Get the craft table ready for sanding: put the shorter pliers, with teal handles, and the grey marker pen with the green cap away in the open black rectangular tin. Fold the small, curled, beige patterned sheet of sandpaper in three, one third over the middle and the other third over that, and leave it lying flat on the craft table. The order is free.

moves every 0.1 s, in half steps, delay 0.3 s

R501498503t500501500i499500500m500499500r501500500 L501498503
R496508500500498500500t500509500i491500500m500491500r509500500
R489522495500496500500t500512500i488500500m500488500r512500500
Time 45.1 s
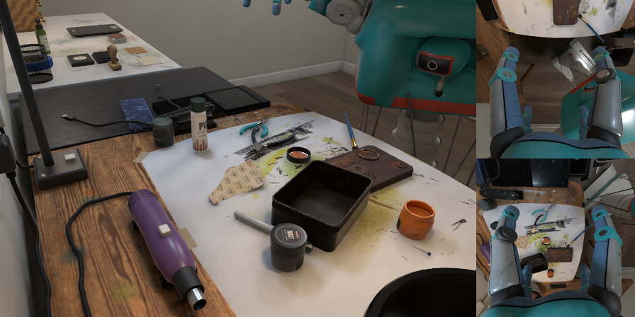C531 R524528444501600500596499473126t500427623i572500623m500572623r428500623e502499509 L603504405500600500404500528126t500573623i573500623m500427623r427500623e667474432

R483534494500496500500t500511499i489500499m500489499r511500499 L500496500
R481538493500494500500t500508499i490500499m500490499r510500499
R481538493500494500500t500506500i489500500m500489500r511500500
R479538492499494502500t500505500i488500500m500488500r512500500
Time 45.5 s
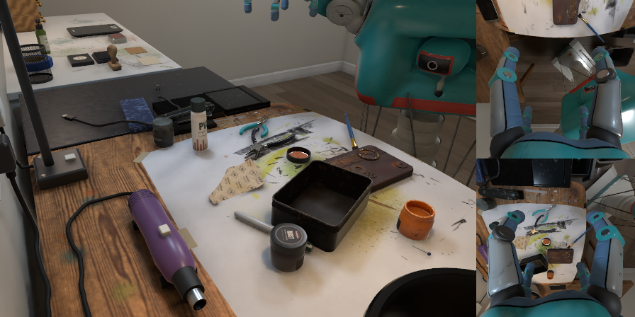C531 R522531443501600500597499475111t500437624i562500624m500562624r438500624e501500509 L603504405500600500404500528126t500573623i573500623m500427623r427500623e667474432

R479538492499494502500t500505500i488500500m500488500r512500500
R481538493500494500500t500506500i488500500m500488500r512500500
R481538493500494500500t500508500i488500500m500488500r512500500
R481538493500494500500t500509500i488500500m500488500r512500500
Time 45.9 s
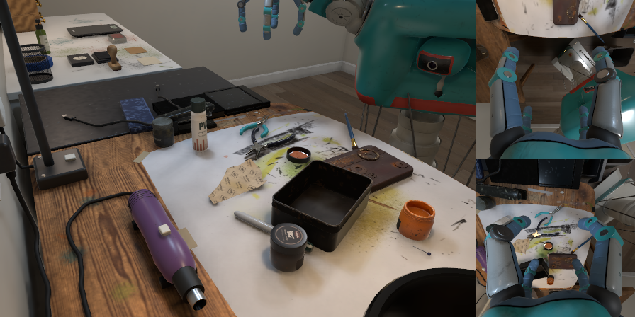C531 R517541441500600500598500480088t500446623i548500623m500548623r452500623e500504509 L603504405500600500404500528126t500573623i573500623m500427623r427500623e667474432

R481538493499494502500t500509500i488500500m500488500r512500500
R481538493499494502500t500511500i488500500m500488500r512500500
R479538492500494500500t500512500i488500500m500488500r512500500
R479538492500494500500t500512500i492500500m500492500r508500500
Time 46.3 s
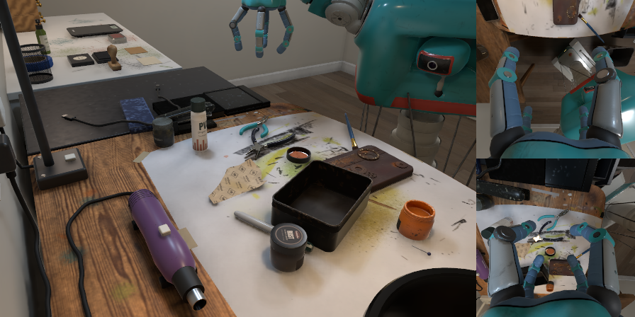C531 R514549439500600500599500484067t500455623i536500623m500536623r464500623e499505509 L603504405500600500404500528126t500573623i573500623m500427623r427500623e667474432

R481536493500494500500t500512500i494500500m500494500r506500500
R484530495500496500500t500512500i496500500m500496500r504500500
R490520496499496502500t500504499i491500497m500491497r509500497
Rt500514493i475500487m500475487r525500487
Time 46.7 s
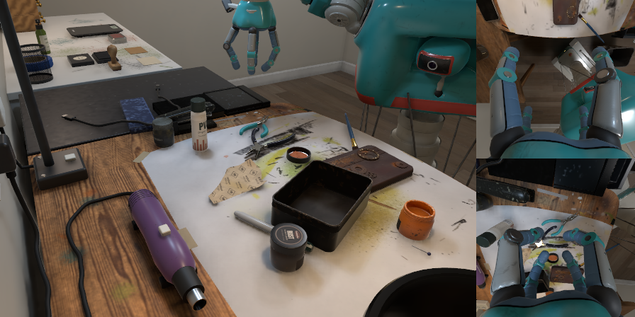C531 R509559437500600500599500489039t500471623i523500623m500523623r477500623e498507509 L603504404500600500404500528126t500573623i573500623m500427623r427500623e667474432

Rt500504499i495500498m500495498r505500498
Rt500512496i488500494m500488494r512500494
Rt500496504i513500506m500512506r487500506
hold
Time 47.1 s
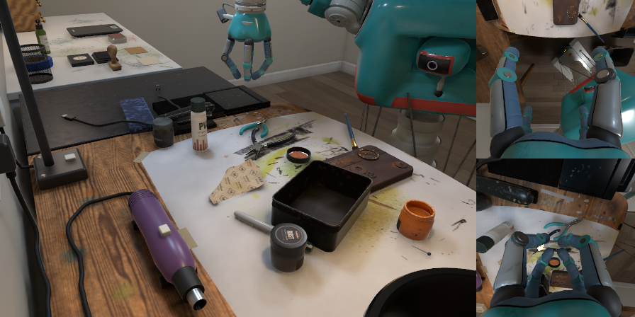C531 R508562436500600500600500490011t500484619i508500617m500508617r492500617e498508508 L603504405500600500404500528126t500573623i573500623m500427623r427500623e667474432

hold
R501494503
hold
hold
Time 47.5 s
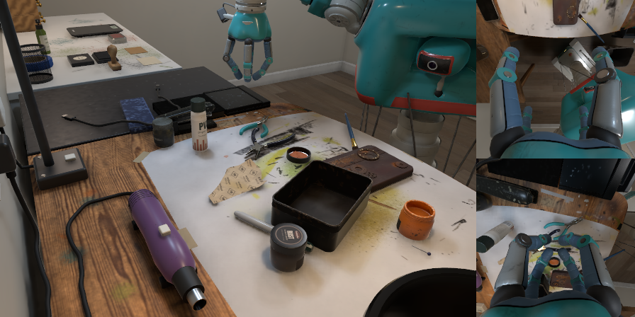C531 R508562436500600500600500490022t500481623i517500622m500517622r483500622e498508508 L603504405500600500404500528126t500573623i573500623m500427623r427500623e667474432

hold
R502504501e497512498 L500504500e502510489
R500518500501500498500e492536497 L500518500e507530471
R500536500e490558496 L499536497e509550460
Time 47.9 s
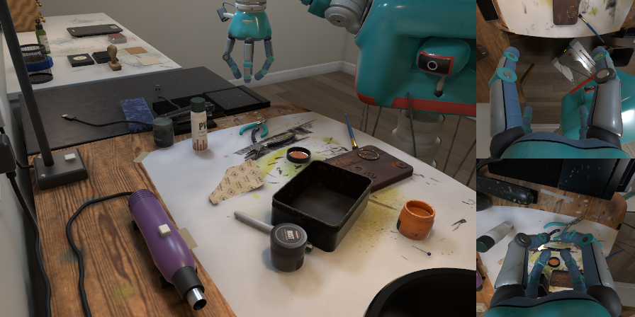C531 R508561436500600500600500490026t500480623i520500623m500520623r480500623e498508508 L603504405500600500404500528126t500573623i573500623m500427623r427500623e667474432

R500548500e490566496 L499548497e509560456
R499552502e492566497 L500554500e509562456
R499546502e494560498 L502546501500500500500e505560465
R499542502e494556498 L501542503e500558469
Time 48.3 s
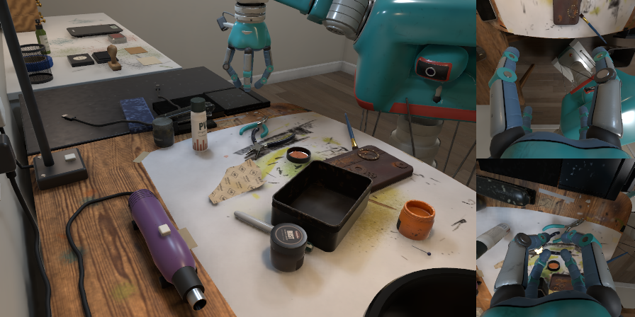C531 R508569436501600501600500491026t500480623i520500623m500520623r480500623e496518507 L603512404500600500404500528126t500573623i573500623m500427623r427500623e668484424

R502536501e496552500 L500538504e500558469
R501528503e497546501 L501530506e497554475
R501512503499502502500e499536502 Le494544484
L501498506
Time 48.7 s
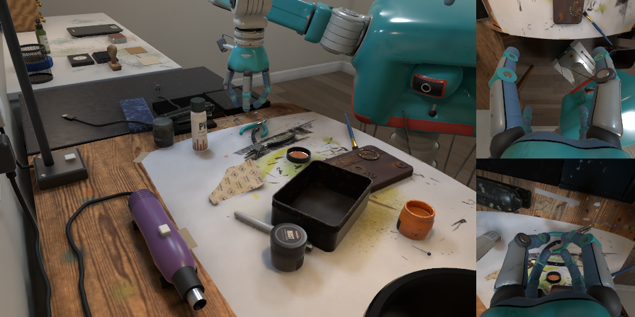C531 R508578436500600501600500491026t500480623i520500623m500520623r480500623e495528507 L603521404500600500404500528126t500573623i573500623m500427623r427500623e669493418

R502494501
R502494501
L502500501500500500500
hold
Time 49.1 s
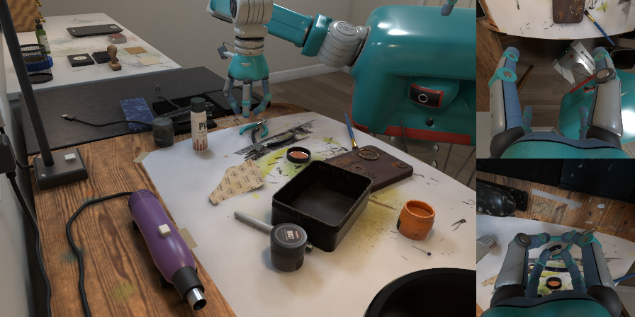C531 R508581436500600500599500490026t500480623i520500623m500520623r480500623e495535507 L603524404500600500404500528126t500573623i573500623m500427623r427500623e668502415

hold
hold
hold
hold
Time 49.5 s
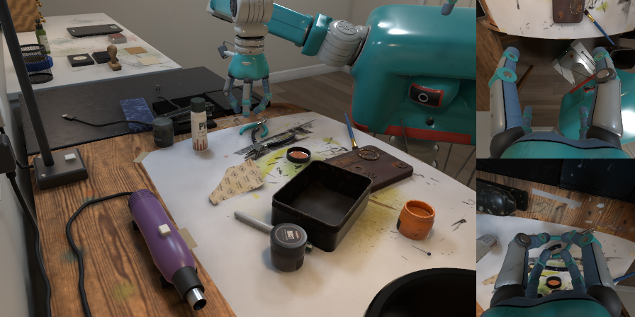C531 R508581436500600500599500490026t500480623i520500623m500520623r480500623e495535507 L604524405500600500404500528126t500573623i573500623m500427623r427500623e668502415

hold
R502500501
R506512499498498499500
R508524495
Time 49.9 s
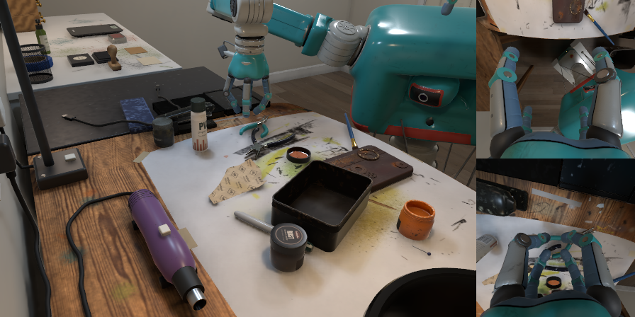C531 R508581436500600500599500490026t500480623i520500623m500520623r480500623e495535507 L604524405500600500404500528126t500573623i573500623m500427623r427500623e668502415

R508526495
R507524497
R503520499
R502516501
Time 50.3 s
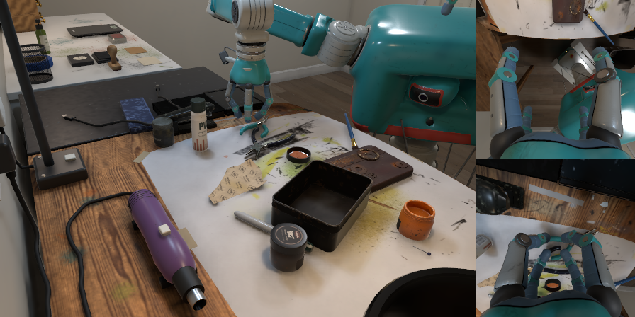C531 R509585436500600500600500491026t500480623i520500623m500520623r480500623e495535507 L604524405500600500404500528126t500573623i573500623m500427623r427500623e668502415

R501510503
hold
hold
hold
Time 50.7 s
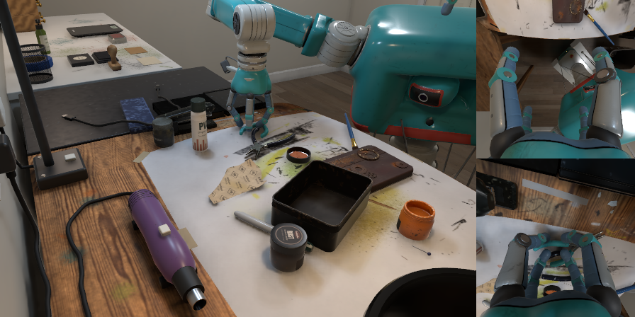C531 R509589435500600500600500491026t500480623i520500623m500520623r480500623e494536507 L603524405500600500404500528126t500573623i573500623m500427623r427500623e668502415

R500498500
R500504500
R502508501
R502510501
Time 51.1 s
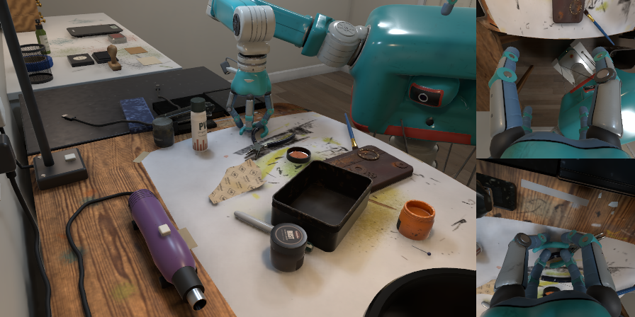C531 R509590435500600500600500490026t500480623i520500623m500520623r480500623e494536507 L604524405500600500404500528126t500573623i573500623m500427623r427500623e668502415

R499498502m500501500
hold
hold
hold
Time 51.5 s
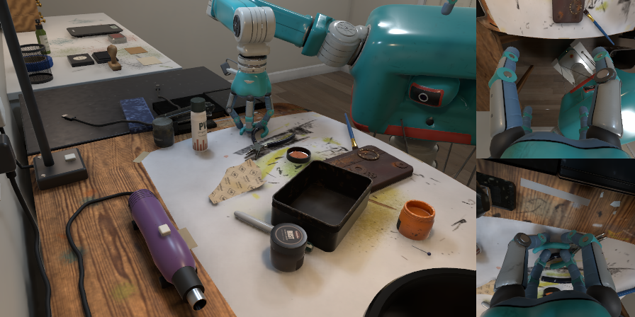C531 R509590435500600499600500490026t500479623i520500623m500519623r480500623e494536507 L604524405500600500404500528126t500573623i573500623m500427623r427500623e668502415

R502498501
hold
Rt500506500i495500500m500496500r505500500
hold
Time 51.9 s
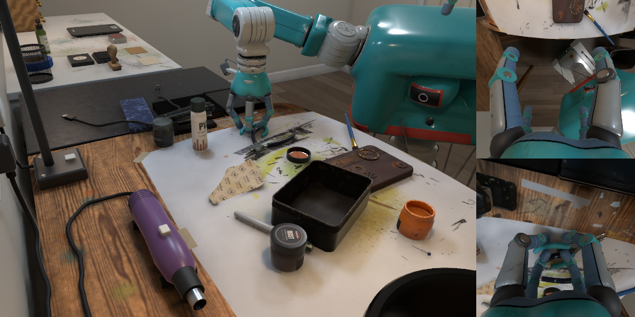C531 R509590435500600500600500490027t500480623i520500623m500520623r480500623e494536507 L604524405500600500404500528126t500573623i573500623m500427623r427500623e668502415

Rt500506500i495500500m500495500r505500500
Rt500506500i495500500m500495500r505500500
Rt500506500i495500500m500495500r505500500
Rt500501500i495500500m500495500r506500500
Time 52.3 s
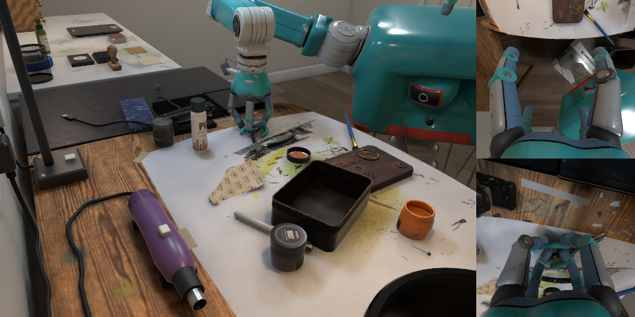C531 R509590435500600500600500490019t500484623i517500623m500517623r483500623e494536507 L604524405500600500404500528126t500573623i573500623m500427623r427500623e668502415

Rt500500499i494500500m500500499r507500500
Ri499500499m500500499r508500499
R501500503r508500498
Rt500506498i492500497m500494498r508500496
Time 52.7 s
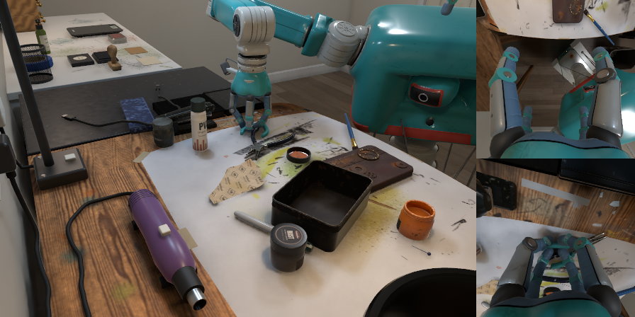C531 R509590435500600500600500490014t500486624i513500624m500514624r487500625e494536507 L604524405500600500404500528126t500573623i573500623m500427623r427500623e668502415

Rt500512494i482500491m500484492r516500490
Rt500518490i475500484m500477486r524500483
Rt500518489i474500483m500477485r526500482
hold
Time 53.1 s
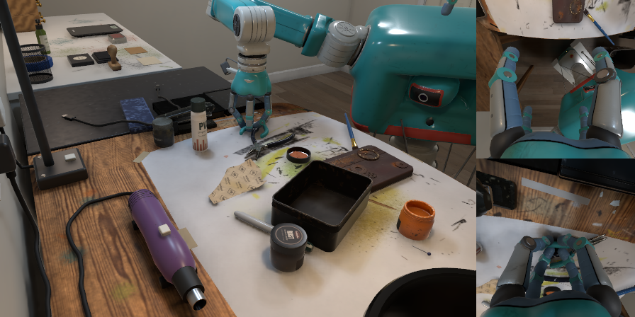C531 R509590435500600499600500490013t500487624i512500624m500513623r489500625e494536507 L604524405500600500404500528126t500573623i573500623m500427623r427500623e668502415

Rt500516490
Ri476500484
hold
R501488503
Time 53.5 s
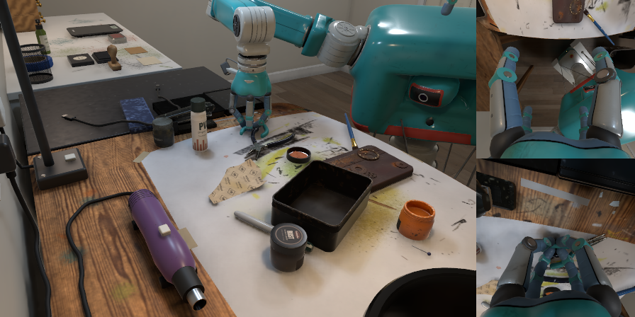C531 R509590435500600500600500490009t500489623i510500623m500512622r490500624e494536507 L604524405500600500404500528126t500573623i573500623m500427623r427500623e668502415

R499466502
R500440496
R505420489
R510428466500498500500
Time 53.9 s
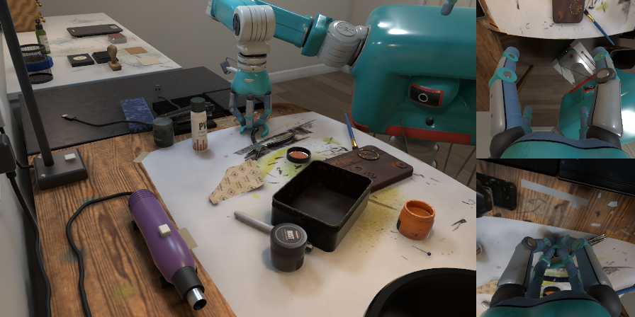C531 R509587435501600500600499490009t500489623i510500623m500512622r490500624e495536507 L603524405500600500404500528126t500573623i573500623m500427623r427500623e668502415

R517452435499494502500
R523476411497492501500
R526490403497492501500
R529496402497492501500
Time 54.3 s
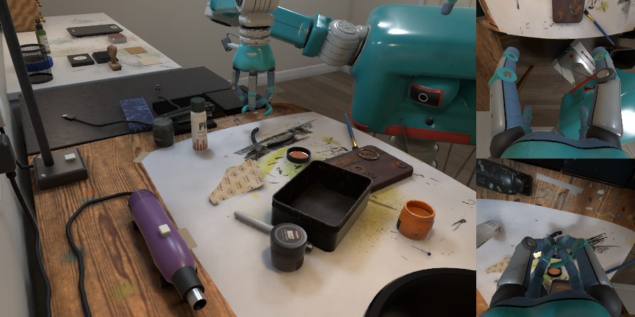C531 R511574430500600500600500492009t500489623i510500623m500512622r490500624e494536501 L604524405500600500404500528126t500573623i573500623m500427623r427500623e668502415

R529498402499490502500e525512397
R526498403499490502500e533498407
R526498403497492501500e539490416
R528498404497492501500
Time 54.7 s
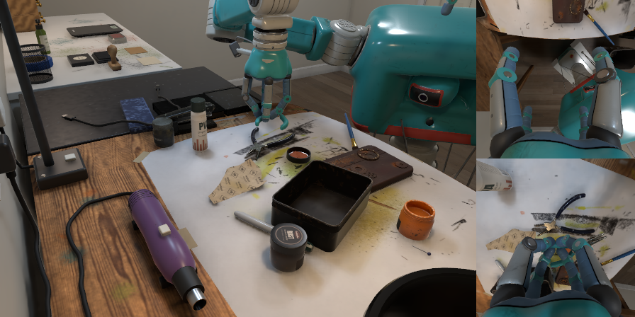C531 R516573409500600498600500498009t500489623i510500623m500511622r490500624e495542478 L603524405500600500404500528126t500573623i573500623m500427623r427500623e668502415

R528498404496490502500
R527496401496490502500
R526496403497492501500
R526498410497492501500
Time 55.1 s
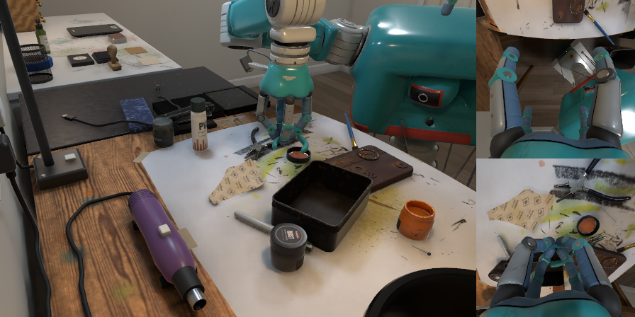C531 R523573385499600497600501506009t500489623i510500623m500511622r490500624e507541454 L603524404500600500404500528126t500573623i573500623m500427623r427500623e668502415

R521498421497494501500
R518496438497494501500
R512498458
R505498477499498502500
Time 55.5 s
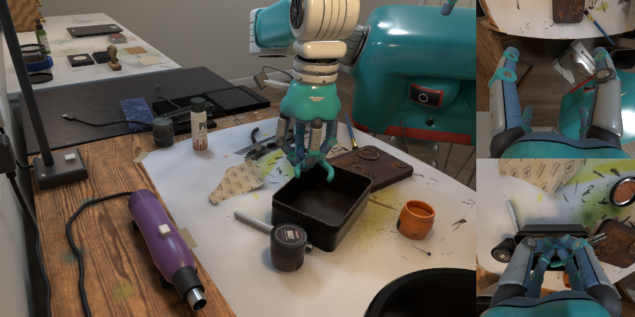C531 R528573365499600496599502512009t500489623i510500623m500511622r490500624e523540437 L603524404500600500404500528126t500573623i573500623m500427623r427500623e668502415

R501496491
hold
hold
R499516502501500498500
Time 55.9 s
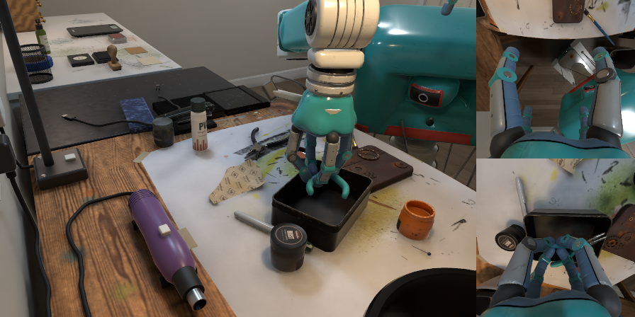C531 R530573358498600495599503514009t500489623i510500623m500511622r490500624e533539431 L604524405500600500404500528126t500573623i573500623m500427623r427500623e668502415

R498534499
R497544498503500499500
R499542502503500499500
R501540503503500499500
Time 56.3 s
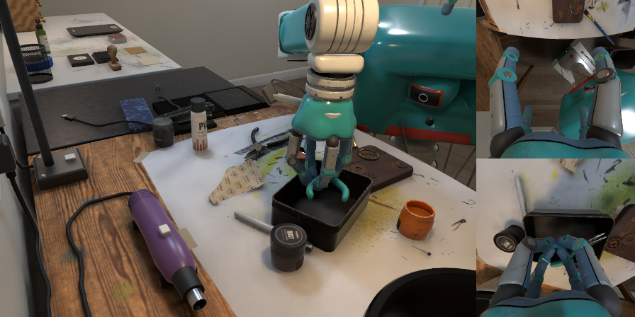C531 R530576358498600496599502514009t500489623i510500623m500511622r490500624e532540431 L604524405500600500404500528126t500573623i573500623m500427623r427500623e668502415

R499532502503500499500
R502518501
hold
hold
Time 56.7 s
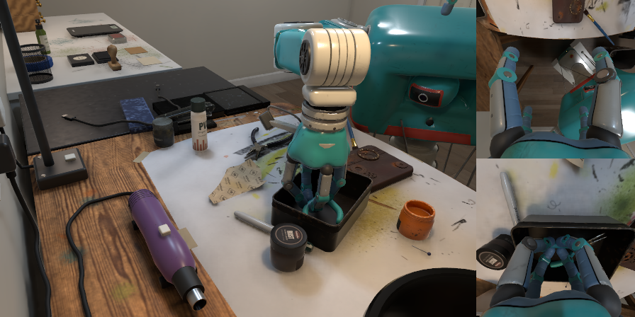C531 R530585358499600498599501514009t500489623i510500623m500511622r490500624e531545431 L603524405500600500404500528126t500573623i573500623m500427623r427500623e668502415

hold
hold
R501502503
R501506503
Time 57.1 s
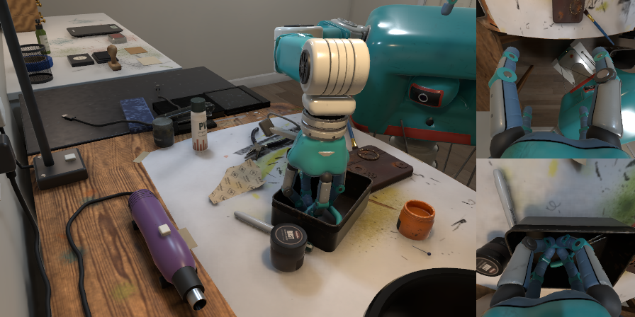C531 R530587358499600498599501514009t500489623i510500623m500511622r490500624e531546430 L604524405500600500404500528126t500573623i573500623m500427623r427500623e668502415

R499508502t500515491m501478486r526501482
R500508500
R500508500
R500496500
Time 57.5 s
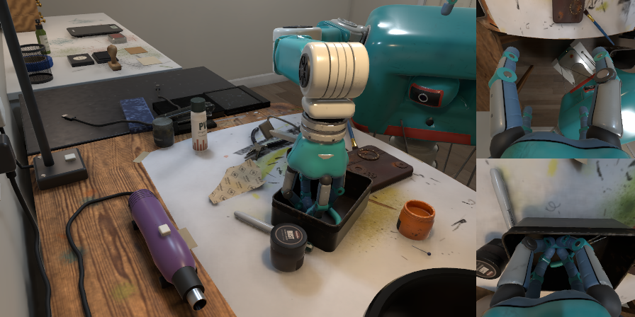C531 R530588358499600498599501514009t500489623i510500623m500511622r490500624e530547431 L603524405500600500404500528126t500573623i573500623m500427623r427500623e668502415

R501496503
hold
R501496503
hold
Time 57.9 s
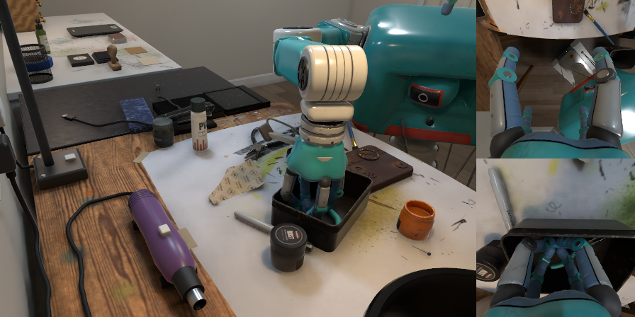C531 R530589358499600498599501514009t500489623i510500623m500511622r490500624e530548431 L603524404500600500404500528126t500573623i573500623m500427623r427500623e668502415

hold
Ri476501485m501479487r525501483
Rt500507497i488500494m501490495r513500493
Rt500499500i499500500m500501500r500500501
Rt500499500i501500500m500502500r498500500
Rt500498499i502500499m500503500r498500499
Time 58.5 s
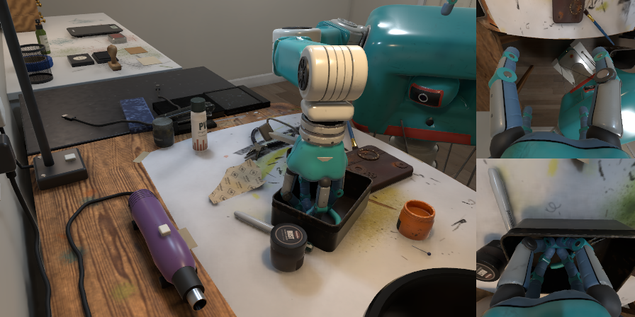C531 R530589358499600498599501514009t500489623i511500623m500511622r490500624e530548431 L604524405500600500404500528126t500573623i573500623m500427623r427500623e668502415

Rt500497499i503500499m500503500r497500499
Rt500496499i506500499m500505500r493500499
Rt500495500i506500499m500506500
Rt500498500i504500500m500503500
